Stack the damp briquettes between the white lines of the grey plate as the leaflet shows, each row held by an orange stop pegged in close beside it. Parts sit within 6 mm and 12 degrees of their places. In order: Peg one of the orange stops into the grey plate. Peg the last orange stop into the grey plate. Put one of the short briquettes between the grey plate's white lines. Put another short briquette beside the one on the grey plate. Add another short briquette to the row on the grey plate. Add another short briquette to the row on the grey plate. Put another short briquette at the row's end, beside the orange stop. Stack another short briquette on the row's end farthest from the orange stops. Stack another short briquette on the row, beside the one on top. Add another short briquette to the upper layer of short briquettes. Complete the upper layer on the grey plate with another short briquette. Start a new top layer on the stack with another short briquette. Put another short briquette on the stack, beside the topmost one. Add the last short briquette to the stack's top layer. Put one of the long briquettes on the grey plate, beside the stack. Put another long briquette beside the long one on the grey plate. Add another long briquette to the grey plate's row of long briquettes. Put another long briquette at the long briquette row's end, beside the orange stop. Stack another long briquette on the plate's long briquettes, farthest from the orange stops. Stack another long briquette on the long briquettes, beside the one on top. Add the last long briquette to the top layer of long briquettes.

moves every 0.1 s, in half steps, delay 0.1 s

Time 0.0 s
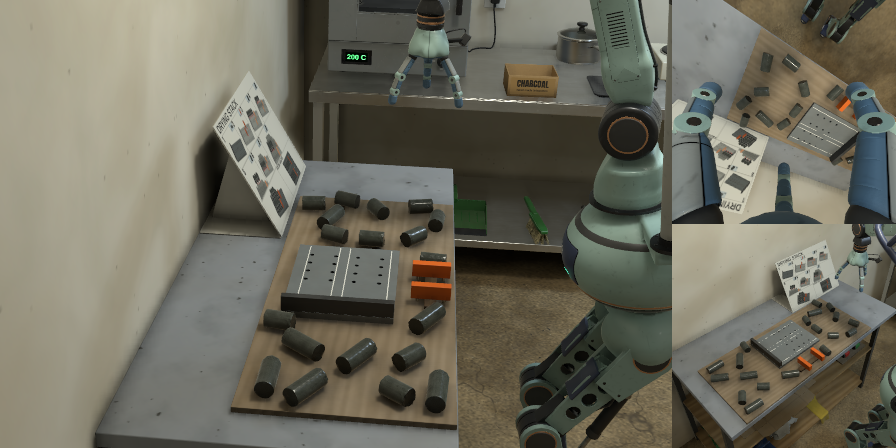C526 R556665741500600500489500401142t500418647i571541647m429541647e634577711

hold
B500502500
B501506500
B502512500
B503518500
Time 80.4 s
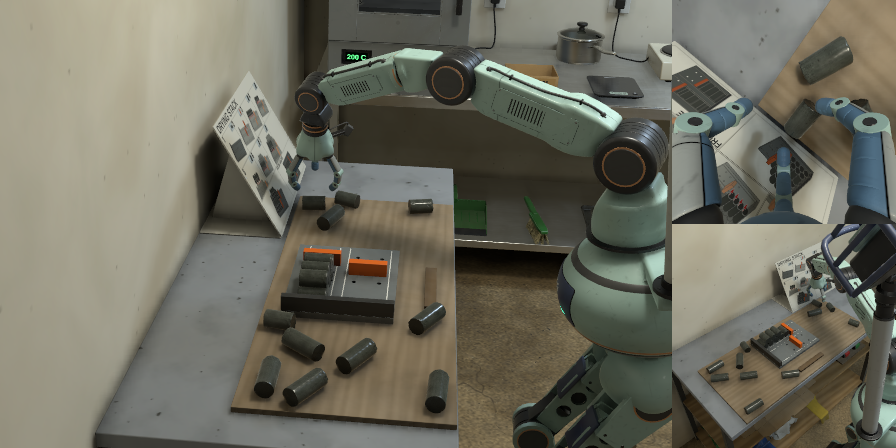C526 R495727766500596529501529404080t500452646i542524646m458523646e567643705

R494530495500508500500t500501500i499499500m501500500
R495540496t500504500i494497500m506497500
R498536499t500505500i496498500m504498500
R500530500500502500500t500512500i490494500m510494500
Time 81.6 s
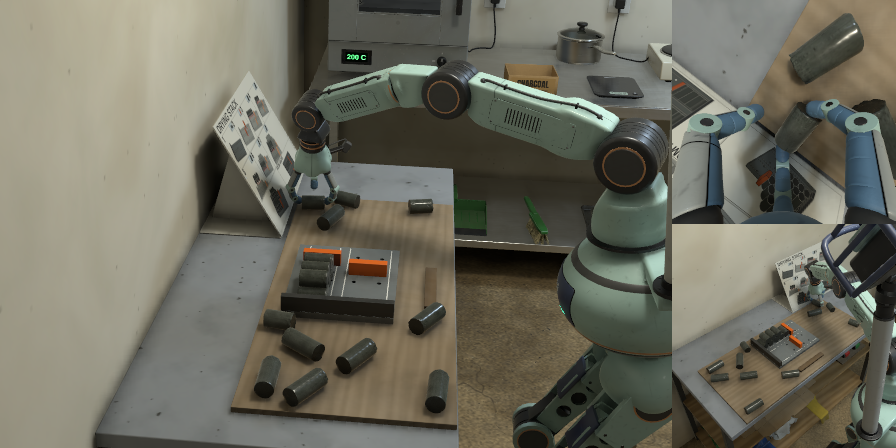C526 R495737765501596529496529404057t500466646i534517646m467517646e565651705

R501454496
R501432474
R503428444497502500500
R504434410494502500500
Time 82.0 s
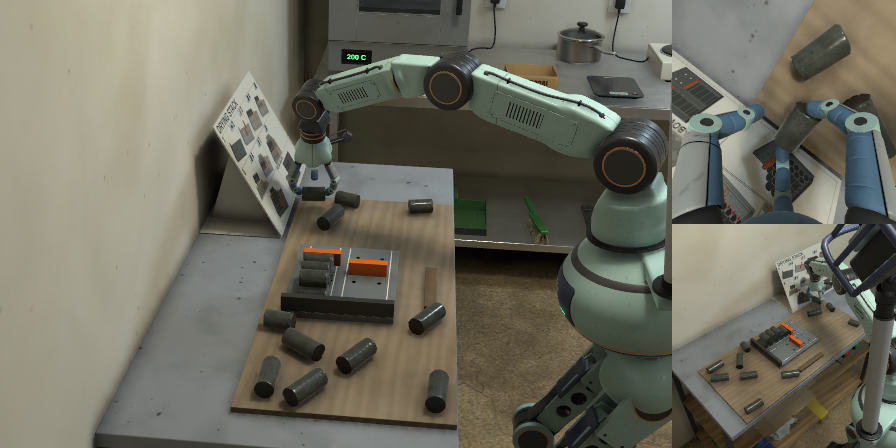C526 R495729763501596529496529404057t500466646i534517646m467517646e566643704

R508448385494502500500
R510466373493504499500
R511474369493504499500
R510482370493504499500
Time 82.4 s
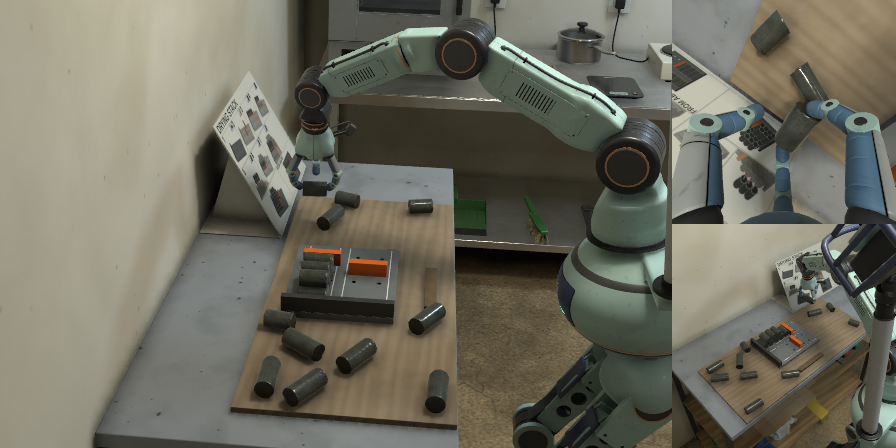C526 R496718743501596527495527404057t500466646i534517646m467517646e569624692

R508486369492504501500
R510490368490504499500
R508494366491504498500
R508498369493502499500
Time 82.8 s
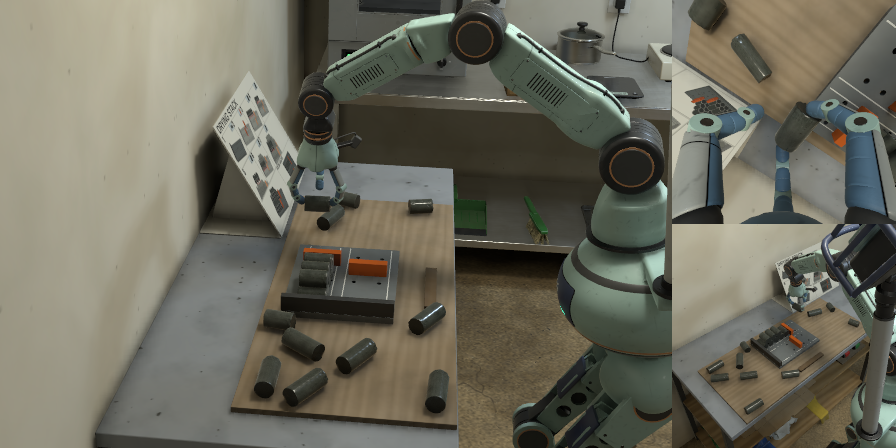C526 R498714711501598521491521403057t500466646i534517646m467517646e572614679

R509504372492502501500
R507508395493502499500
R506512423494502498500
R503508457496502499500
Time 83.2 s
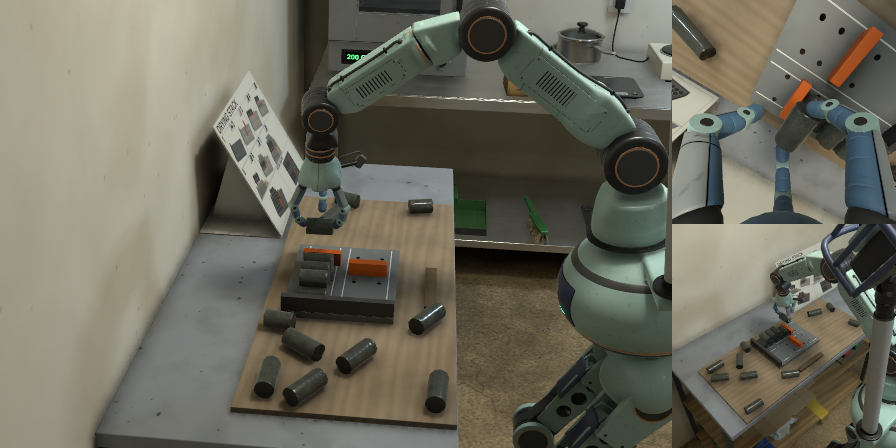C526 R500715685501599517490517402057t500466646i534517646m467517646e574610668

hold
R500500500
hold
hold
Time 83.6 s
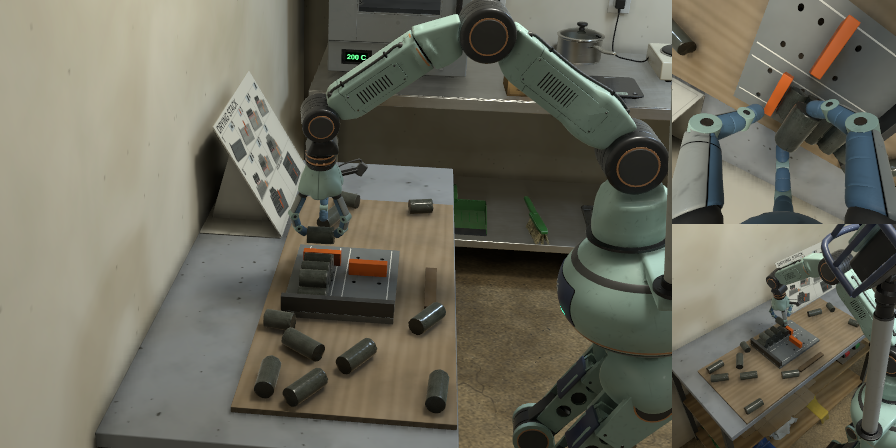C526 R500716680502599515489515402057t500466646i534517646m467517646e574610666

hold
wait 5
R500518500499502502500
R500538500499504502500
R500544500
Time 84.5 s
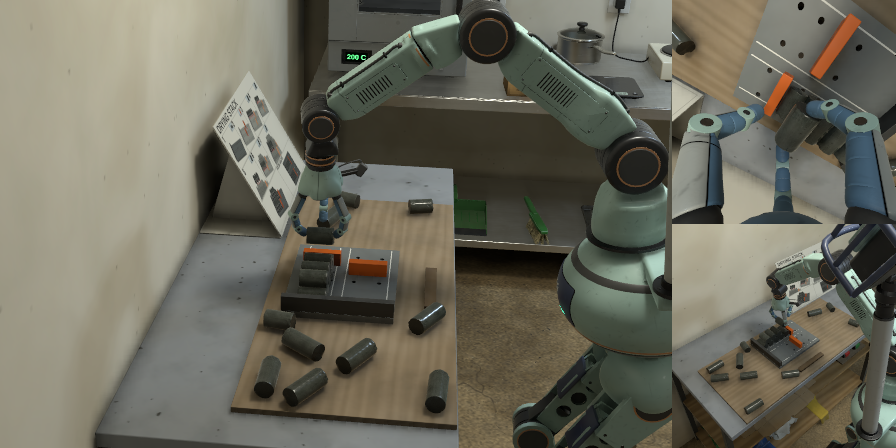C526 R500717680502599515489515402057t500466646i534517646m467517646e573610667

R498540499
R501528496
R500516494
R500506497t500497500i497501500m502501500
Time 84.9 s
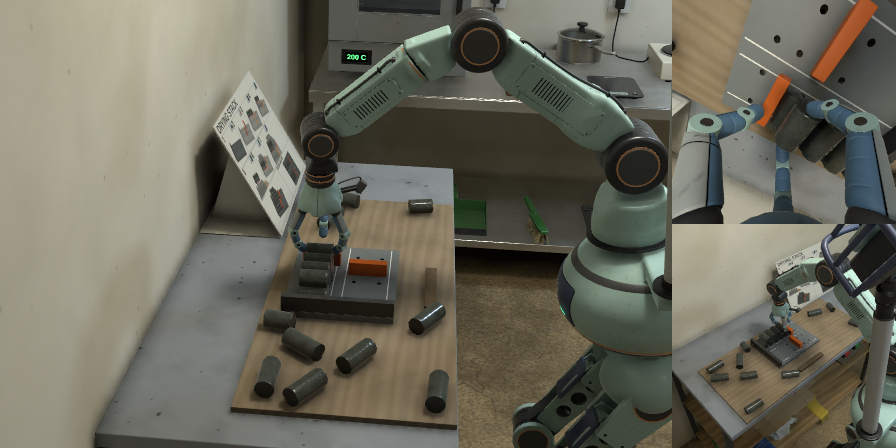C526 R500726679502599514487514402057t500466646i534517646m467517646e570614667

R500506500t500491501i503504501m497504501
Rt500488501i507506501m493506501
Ri507506500m493506500
Rt500495500
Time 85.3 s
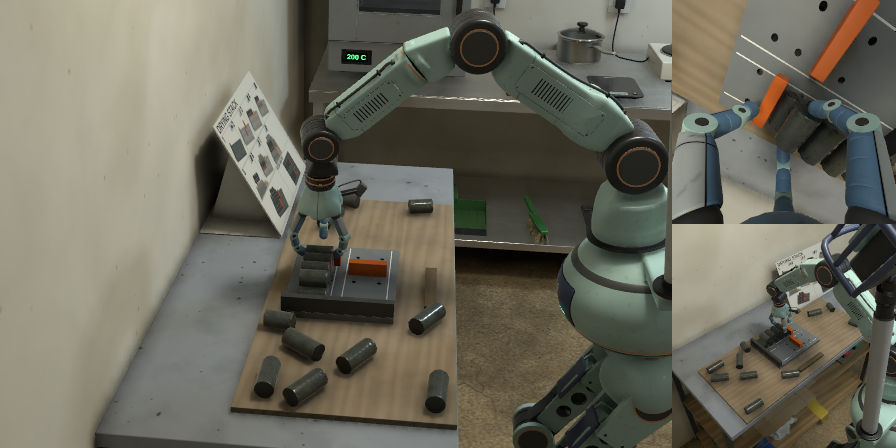C526 R500726679502599514487514402064t500460646i535519646m465519647e570615666

Ri502501500
R500496500
R500478500
R502460504t500499500
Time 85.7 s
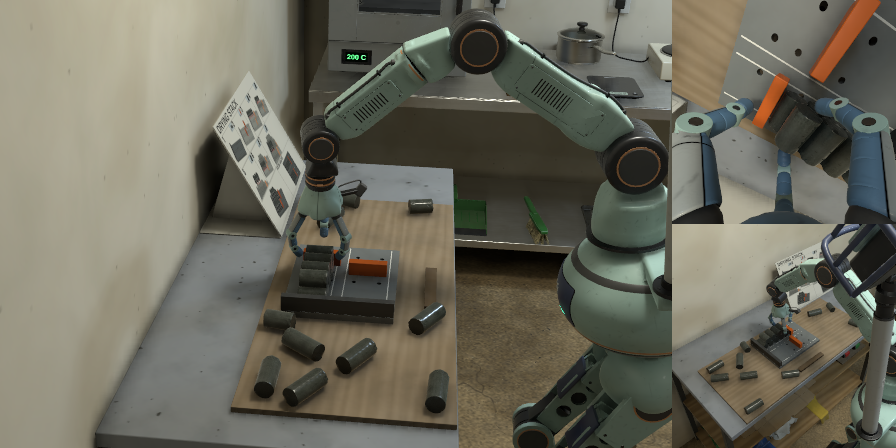C526 R500726679502599514487514402079t500453647i541524647m459524646e570615666

R505456531503502500500
R510466565
R516478597501504498500
R520490616501506498500
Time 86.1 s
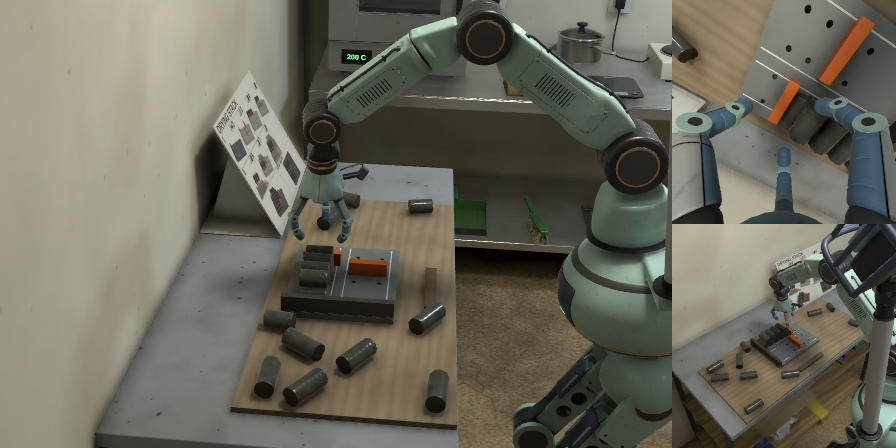C526 R501718686502599515487516402079t500452646i541524647m459524646e573610669

R522498623503506500500
R521500625503506500500
R521502622503506500500
R522504623503506500500
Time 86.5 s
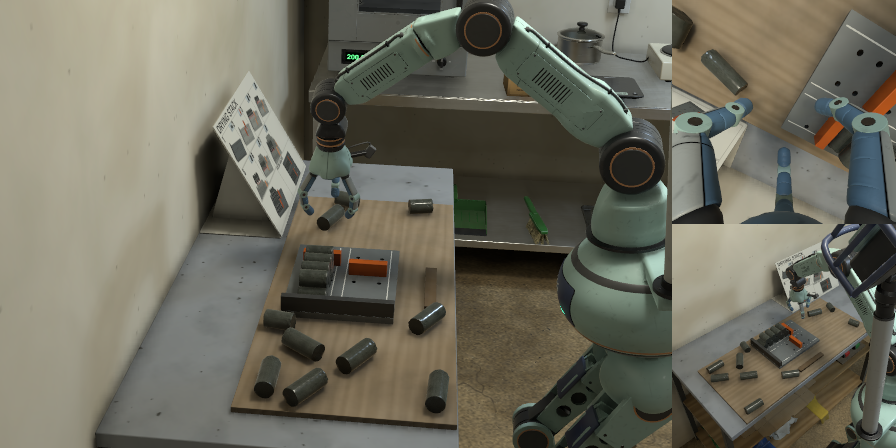C526 R505717708503599516483516403079t500452646i541524647m459524646e575610681

R522506623503504500500
R522508623503504500500
R521512622503506500500
R521516622503506500500
